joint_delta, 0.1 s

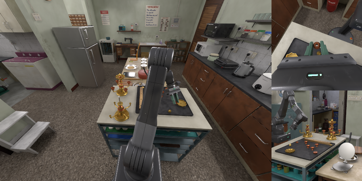R joints 16 46 77 -28 89 -35, 461 -280 158, -59 -32 -74, -48 88 -1, 24. Torso joints 505. Base. Camera -82 5 679, 79 6 -61, 7 -100 0

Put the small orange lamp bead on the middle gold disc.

R438449559498492501476 B500500500
